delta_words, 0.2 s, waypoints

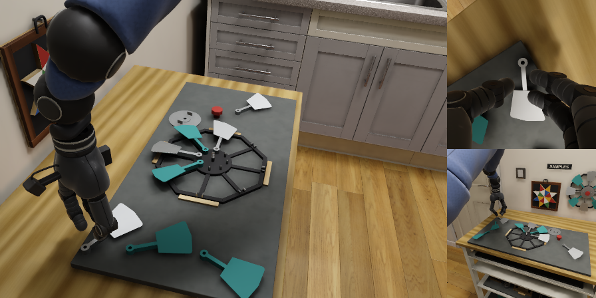R -195 536 453, 1 100 1, -68 0 73, 18, tips 0 -21 176, 15 20 178, -15 20 178. Base. Camera 609, 4 61 79, 100 -7 0

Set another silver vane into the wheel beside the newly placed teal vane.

R left 2 down 2 near 3 ccw 3 open 1t500500500i500500500m500500500 B500500500
